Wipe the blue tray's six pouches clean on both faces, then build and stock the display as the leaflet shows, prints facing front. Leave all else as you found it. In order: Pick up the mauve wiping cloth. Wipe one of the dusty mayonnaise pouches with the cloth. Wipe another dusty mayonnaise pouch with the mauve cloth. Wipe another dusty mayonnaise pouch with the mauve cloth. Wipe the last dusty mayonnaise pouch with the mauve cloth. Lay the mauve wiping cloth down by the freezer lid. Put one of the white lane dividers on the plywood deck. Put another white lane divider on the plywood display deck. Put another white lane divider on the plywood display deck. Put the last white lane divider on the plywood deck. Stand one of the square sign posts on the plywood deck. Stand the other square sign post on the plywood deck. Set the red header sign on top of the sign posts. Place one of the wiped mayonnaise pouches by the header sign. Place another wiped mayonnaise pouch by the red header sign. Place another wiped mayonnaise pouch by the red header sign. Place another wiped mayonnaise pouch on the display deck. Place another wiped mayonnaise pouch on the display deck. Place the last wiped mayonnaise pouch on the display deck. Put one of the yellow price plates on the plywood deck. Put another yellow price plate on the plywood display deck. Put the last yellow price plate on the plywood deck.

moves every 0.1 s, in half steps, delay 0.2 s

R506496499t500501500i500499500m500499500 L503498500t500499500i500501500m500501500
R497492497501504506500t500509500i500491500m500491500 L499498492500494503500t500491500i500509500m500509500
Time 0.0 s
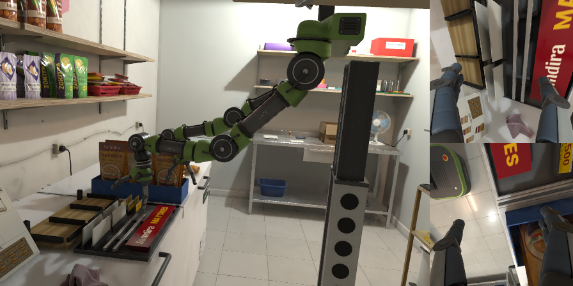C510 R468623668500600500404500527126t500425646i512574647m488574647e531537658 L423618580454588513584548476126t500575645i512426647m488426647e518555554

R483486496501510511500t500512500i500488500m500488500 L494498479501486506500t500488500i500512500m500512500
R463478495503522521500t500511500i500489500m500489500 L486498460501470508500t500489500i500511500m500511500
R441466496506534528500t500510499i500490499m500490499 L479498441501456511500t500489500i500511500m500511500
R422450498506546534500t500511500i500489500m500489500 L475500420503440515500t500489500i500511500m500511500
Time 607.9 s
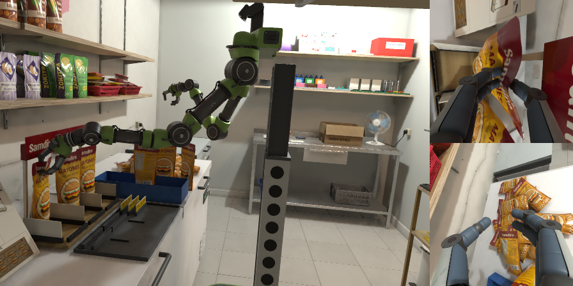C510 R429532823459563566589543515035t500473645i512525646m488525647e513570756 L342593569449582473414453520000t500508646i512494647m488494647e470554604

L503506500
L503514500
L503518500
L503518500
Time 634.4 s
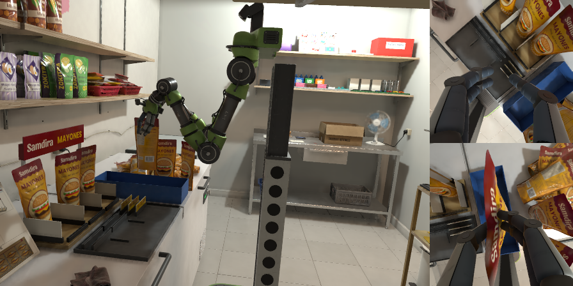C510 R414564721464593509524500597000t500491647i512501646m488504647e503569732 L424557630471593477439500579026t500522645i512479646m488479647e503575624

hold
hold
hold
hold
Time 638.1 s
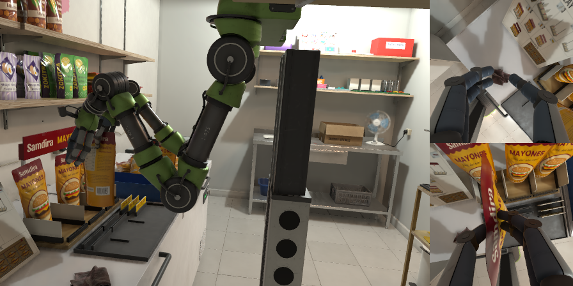C510 R395564572464593509524500597000t500491647i512501645m488504648e485569583 L406557481471593477438500579026t500522645i512479646m488479647e485575475

hold
hold
hold
hold
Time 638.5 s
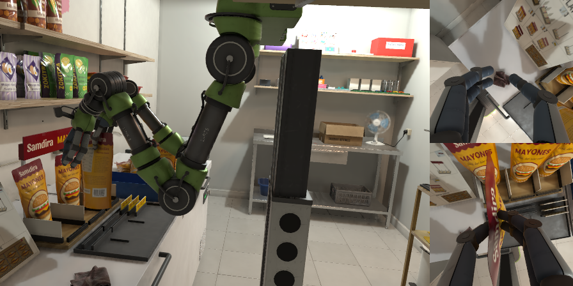C510 R395564569464593509524500597000t500491647i512501646m488504647e485569581 L405557479471593477438500579026t500522645i512479646m488479647e484575473

hold
hold
hold
hold
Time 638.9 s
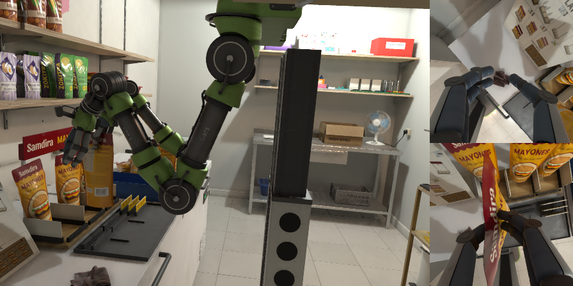C510 R395564570464593509524500597000t500491647i512501645m488504648e485569581 L405557479471593477438500579026t500522645i512479646m488479647e484575474

hold
hold
hold
R506492505500502500500
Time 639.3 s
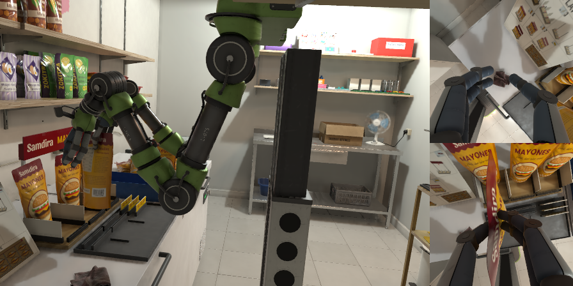C510 R395564569464593509524500597000t500491647i512501646m488504647e485569581 L405557479471593477438500579026t500522645i512479646m488479647e484575473

R507492511500506500500
R508492522500514500500
R509492533499520502500
R510492547499526502500
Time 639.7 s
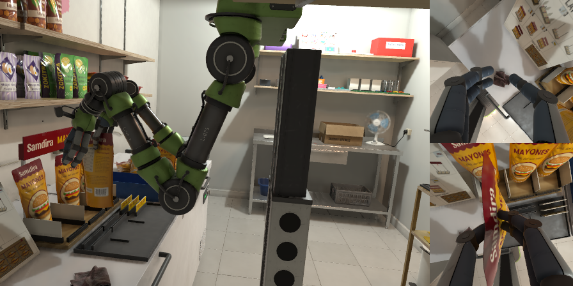C510 R395564571464593510526500597000t500491647i512501646m488504648e485570581 L405557479471593477438500579026t500522645i512479646m488479647e484575473

R512492561500534500500
R513492575500542500500
R516490588500548500500
R515490598500554500500
